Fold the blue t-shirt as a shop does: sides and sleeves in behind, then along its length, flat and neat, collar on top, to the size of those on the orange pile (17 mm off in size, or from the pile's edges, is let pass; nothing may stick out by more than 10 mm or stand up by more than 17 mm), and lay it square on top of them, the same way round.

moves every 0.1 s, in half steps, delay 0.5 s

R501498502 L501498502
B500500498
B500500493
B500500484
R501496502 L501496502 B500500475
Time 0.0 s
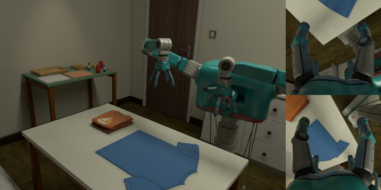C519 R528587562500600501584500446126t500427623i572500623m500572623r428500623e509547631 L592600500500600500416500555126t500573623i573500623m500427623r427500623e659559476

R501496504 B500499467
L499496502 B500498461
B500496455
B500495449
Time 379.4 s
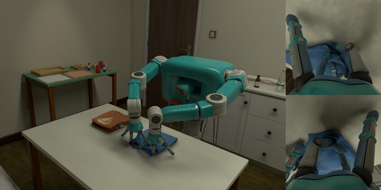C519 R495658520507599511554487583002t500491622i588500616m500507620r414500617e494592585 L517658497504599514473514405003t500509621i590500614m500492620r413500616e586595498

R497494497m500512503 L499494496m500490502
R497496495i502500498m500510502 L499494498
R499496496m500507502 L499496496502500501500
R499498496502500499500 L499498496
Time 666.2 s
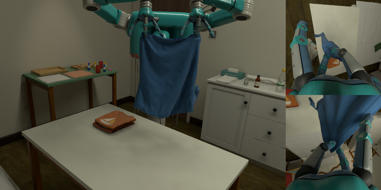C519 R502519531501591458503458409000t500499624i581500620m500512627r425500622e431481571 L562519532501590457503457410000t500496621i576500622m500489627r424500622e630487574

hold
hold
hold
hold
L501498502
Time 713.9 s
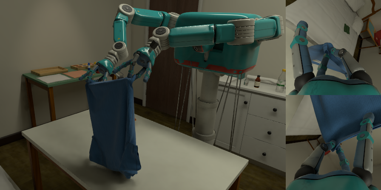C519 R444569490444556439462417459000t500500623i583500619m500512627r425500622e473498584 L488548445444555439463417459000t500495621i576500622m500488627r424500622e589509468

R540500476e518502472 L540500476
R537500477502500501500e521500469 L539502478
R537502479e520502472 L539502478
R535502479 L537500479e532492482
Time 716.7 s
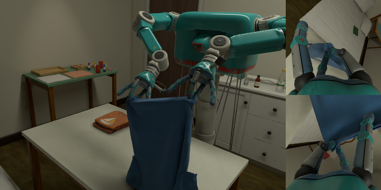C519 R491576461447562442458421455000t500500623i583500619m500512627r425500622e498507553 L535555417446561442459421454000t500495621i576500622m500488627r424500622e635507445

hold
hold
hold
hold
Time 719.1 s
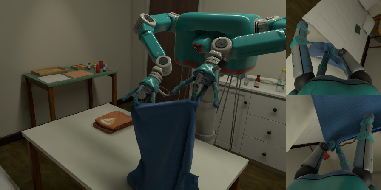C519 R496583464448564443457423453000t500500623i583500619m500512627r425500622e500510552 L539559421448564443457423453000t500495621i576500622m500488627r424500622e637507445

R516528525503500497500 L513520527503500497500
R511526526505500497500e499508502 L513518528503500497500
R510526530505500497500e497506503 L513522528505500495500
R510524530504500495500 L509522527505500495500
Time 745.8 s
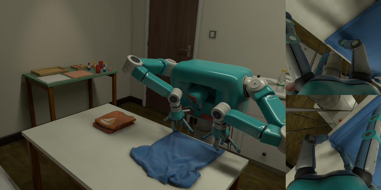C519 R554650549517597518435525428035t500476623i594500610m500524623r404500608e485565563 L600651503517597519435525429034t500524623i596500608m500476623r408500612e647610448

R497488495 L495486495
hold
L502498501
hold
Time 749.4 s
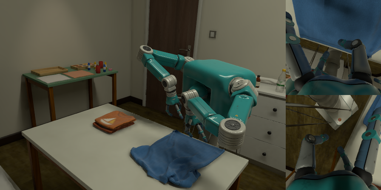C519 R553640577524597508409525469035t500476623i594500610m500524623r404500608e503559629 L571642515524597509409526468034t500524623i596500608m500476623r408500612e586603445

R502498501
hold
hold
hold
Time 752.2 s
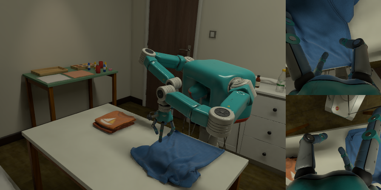C519 R546640562502599511489511401041t500472623i594500610m500527623r404500608e507561614 L526636503498600501403498525042t500528623i596500608m500472623r408500612e575592448

R506506487496468499500 L459506497498526499500
R506506485496468499500 L461506497498526499500
R508506486498468499500 L461508497499524498500
R510508486498470499500 L463510498499524498500
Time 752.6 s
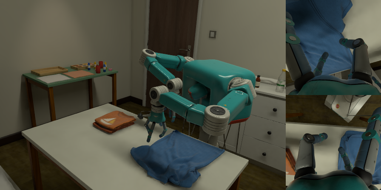C519 R546641559500600508514508401041t500472623i594500610m500527623r404500608e507562612 L516636502496600502409496542042t500528623i596500608m500472623r408500612e571592451

R510508486496468499500 L463510498498526499500
R508508486496468499500 L465510499500526500500
R510510486496470499500 L467512499500524500500
R510510488496474499500 L469512500498522499500
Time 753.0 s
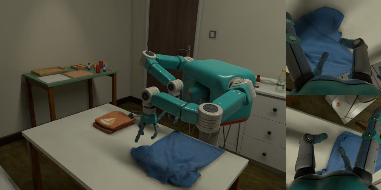C519 R547643556500600505538505408041t500472623i594500610m500527623r404500608e507564610 L507638501498600501419497559042t500528623i596500608m500472623r408500612e566591456

R509508490496476499500 L475510501498520499500
R508504494498480499500 L481508501500516500500
R508502494498484501500 L485506500500512500500
R505502495498490501500e504496493 L489502501499508502500
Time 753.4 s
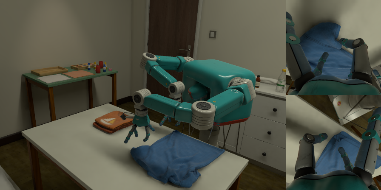C519 R548645552500600503559502419041t500472623i594500610m500527623r404500608e508567607 L498641501499600501432499574042t500528623i596500608m500472623r408500612e561591461

R504500499500496500500
R502498501 L500498500
hold
hold
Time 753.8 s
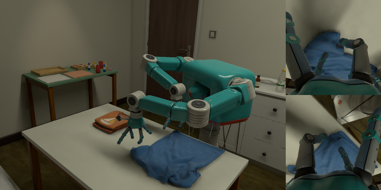C519 R550647550500600501572500431041t500472623i594500610m500527623r404500608e509569606 L493644501500600501443500582042t500528623i596500608m500472623r408500612e557592466

hold
hold
L501496502
L501494502
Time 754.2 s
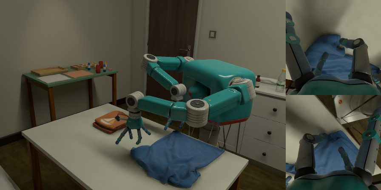C519 R550648550500600500574500433041t500472623i594500610m500527623r404500608e509569605 L491645501500600500445499584042t500528623i596500608m500472623r408500612e556592467

hold
hold
hold
R501504496501500502500 L502498501499498498500
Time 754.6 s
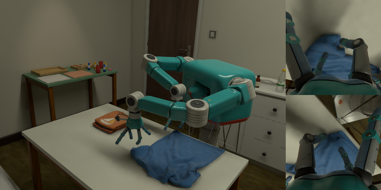C519 R550648550500600500574500433041t500472623i594500610m500527623r404500608e509569605 L491645501499600500445499584042t500528623i596500608m500472623r408500612e556592467

R501510490503498503500 L499500502499494498500
R501512490503498505500 L499500502498492499500
R502512492503500505500 L499500502498492499500
R502510494505500505500 L499502504498490499500
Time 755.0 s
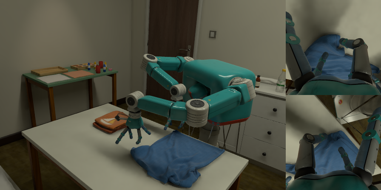C519 R550648550500600500574500433041t500472623i594500610m500527623r404500608e509569605 L491644501499600500445499584042t500528623i596500608m500472623r408500612e556591468

R501512496 L497502503500490500500
R500514500501500502500 L498502501500488500500
R501514502 L499502504499488498500
R499512504 L499504504497488497500
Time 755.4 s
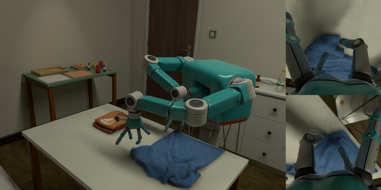C519 R550650548498600502575503433041t500472623i594500610m500527623r404500608e511570602 L491645501501600499442501582042t500528623i596500608m500472623r408500612e556592469

R499508504 L497502503498486499500
R498504508 L497504503498486499500
R499500510 L497504503499486498500
R498498514 L497504503499486498500
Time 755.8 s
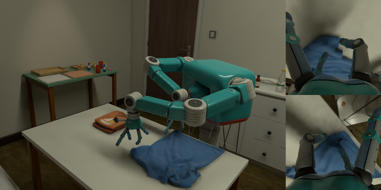C519 R550654547495600505574507434041t500472623i594500610m500527623r404500608e512571599 L490646502502600499435502576042t500528623i596500608m500472623r408500612e555592470

R495498517 L497502503498486499500
R494498521 L497502503498486499500
R494498523 L499502504498486499500
R496498522 L499504504499486498500
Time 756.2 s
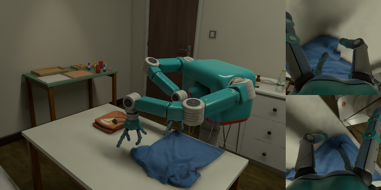C519 R549656548495600504574507433041t500472623i594500610m500527623r404500608e512573600 L489647502503600497427504569042t500528623i596500608m500472623r408500612e554592472

R496498522 L497504503499488498500
R494498521 L497502503498490499500
R494498521 L499500504498488499500
R497498520 L499500504498490499500
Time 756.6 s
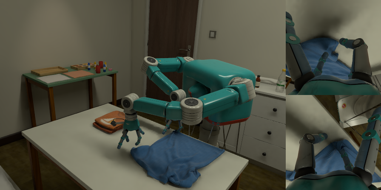C519 R548656552495600504574507434041t500472623i594500610m500527623r404500608e510572603 L488649503505600497421506560042t500528623i596500608m500472623r408500612e552593475

R498496516 L499500502498492499500
R497496512 L499500502498492499500
R500498508 L499500502499492498500
R501494504499500498500
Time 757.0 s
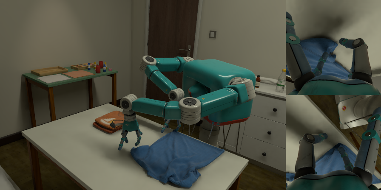C519 R546656557495600504574507433042t500472623i594500610m500528623r404500608e508572607 L488650504507600496415508552042t500528623i596500608m500472623r408500612e551593477

R500488500497500495500
R501482498497500495500
R503480497497500497500
R504482495495500496500
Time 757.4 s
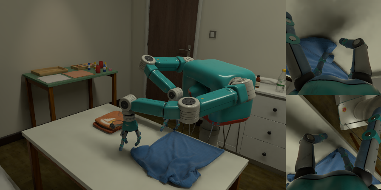C519 R545656560495600504574507434042t500472623i594500610m500528623r404500608e507571610 L487651504508600495412509546042t500528623i596500608m500472623r408500612e550593479

R504486495495500495500
R504492495
R502496492499500498500
R505498489497500497500
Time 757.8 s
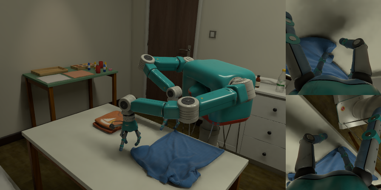C519 R545653560498600502575503433042t500472623i594500610m500528623r404500608e506571612 L487651504509600495411510545042t500528623i596500608m500472623r408500612e550593480

R506500485
R507502483499500498500
R507502481499500498500e506502485
R508504479496500499500
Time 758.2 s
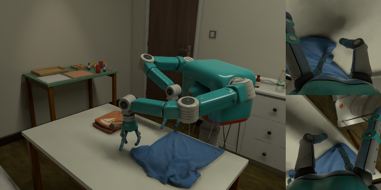C519 R546651559500600500575499433042t500472623i594500610m500528623r404500608e505570614 L487651504509600495411510545042t500528623i596500608m500472623r408500612e550593480

R508506479496500499500
R508504488
R504498495
hold
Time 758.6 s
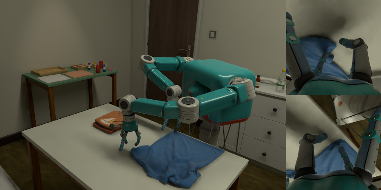C519 R547652555503600498575497433042t500472623i594500610m500528623r404500608e506571612 L487651504509600495411510545042t500528623i596500608m500472623r408500612e550593480

hold
R499500502 L500500500501500502500
R499502502 L500504500
R500504500 L500506500
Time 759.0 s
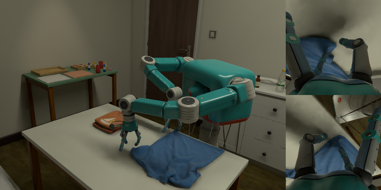C519 R548653552504600496574495433042t500472623i594500610m500528623r404500608e507572609 L487651504509600495411510545042t500528623i596500608m500472623r408500612e550593480

R500504500 L500508500
R500504500 L500510500
R500506500 L500510500501500502500
R499506502 L500510500
R499506502 L500510500
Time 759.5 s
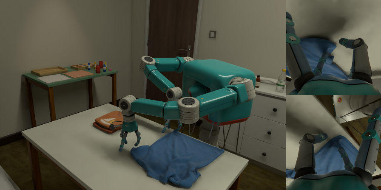C519 R548654552504600496574495433042t500472623i594500610m500528623r404500608e507573609 L487652504508600496411509545042t500528623i596500608m500472623r408500612e550594479

R499506502499500498500 L500510500
R500504500 L500508500501500502500
R500502500 L500506500
R502502501 L502504499
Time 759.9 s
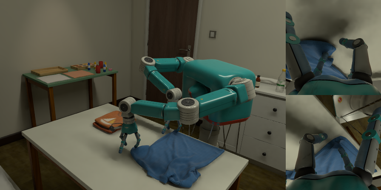C519 R548655551504600496575495434042t500472623i594500610m500528623r404500608e507574609 L487654504507600496411508546042t500528623i596500608m500472623r408500612e550595480

L502502501
hold
hold
hold
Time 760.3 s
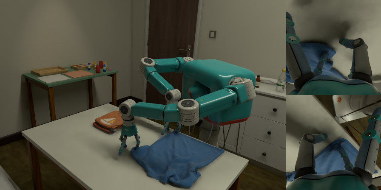C519 R547657552505600496574493433042t500472623i594500610m500528623r404500608e506575610 L486657504506600497411507546042t500528623i596500608m500472623r408500612e551597480

R503498497498502499500t500505500i502500498m500495500 L502498499498498499500t500496500m500505500
R505498495497502497500 L505498497497498497500
R507498496t500505500m500495500 L507496498t500496500m500505500
R507500498499500498500t500505500m500494500 L509498498499500498500t500496500m500506500
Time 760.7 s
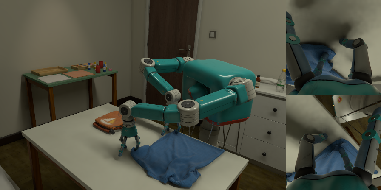C519 R547657552505600496574494434042t500472623i594500610m500528623r404500608e506576610 L486658504506600497411506546042t500528623i596500608m500472623r408500612e551597480

R507500498497500497500t500505500m500495500 L507498498499500498500t500496500m500505500
R507498498497500497500t500505500m500494500 L507498498499500498500t500496501m500506500
R505498497497500497500t500505500m500494500 L507498498499500496500t500496501m500506500
R505500495497500497500t500505500m500494500 L507498496497500495500t500496500m500506500
R505500495495500495500t500505500m500494500 L507498498497500495500t500495500m500506500
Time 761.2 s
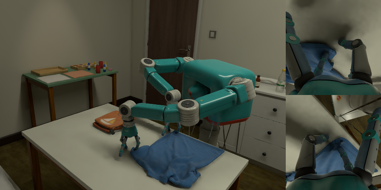C519 R548657551506600494574492433033t500477623i594500611m500523623r404500608e506576610 L487658504507600496411508545034t500524623i596500608m500476623r408500612e551597480

R507498498495500495500t500504500m500494499 L507498498498500493500t500495500m500506500
R507498498495500495500t500504500m500494499 L507498498496500493500t500495500m500506499
R505498497493500494500t500504500m500494499 L506498500496500493500t500495500m500506499
R505498497t500504500m500495500 L506498500497500495500t500495500m500506500
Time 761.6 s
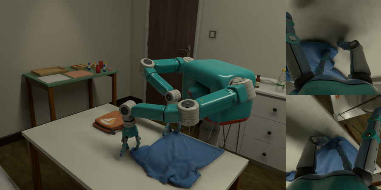C519 R549657550508599492574489433021t500483623i594500611m500518624r404500608e506577610 L488658503509599495411511545024t500519623i596500608m500482624r408500612e551597480

Rt500504500m500495500 L504498499499500498500t500495500m500505500
Rt500504500m500495500 Lt500495500m500505500
Rt500505500m500493501 Lt500495500m500507502
Rt500505500m500492501 Lt500495500m500507501
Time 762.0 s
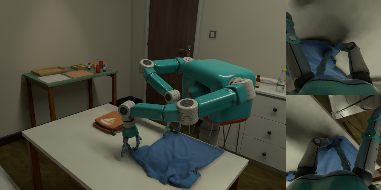C519 R550657549512599489573484434010t500488623i594500611m500512623r404500608e505579612 L489658502513599493412515544013t500514623i596500608m500488624r408500612e550596482

R502500501t500506499m500491499 Lt500494499m500508499
Rt500510494i501500499m500483492r502500502 Lt500492498m500504497
Rt500519488i499500501m500470483r505500504 Lt500494496i500500501m500511495
Rt500525482i496500503m500461473 Lt500486491i498500502m500524486r498500499
